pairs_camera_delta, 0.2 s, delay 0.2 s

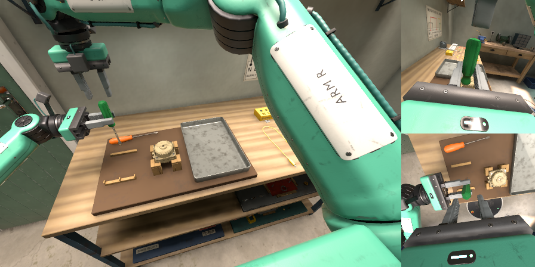R -288 -115 465, -1 73 68, 97 -17 20, 40. L -291 -49 528, 97 -18 18, 25 66 -71, 24. Base. Camera 582, 0 -73 -68

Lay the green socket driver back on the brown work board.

R: position x=+74 y=-5 z=+26 rotation rx=+0.0 ry=+5.1 rz=+4.6 | L: position x=+5 y=+21 z=+10 rotation rx=+6.2 ry=-0.2 rz=+13.4 grip=-24 | base forward=+0 left=+0 turn_left=+0.0
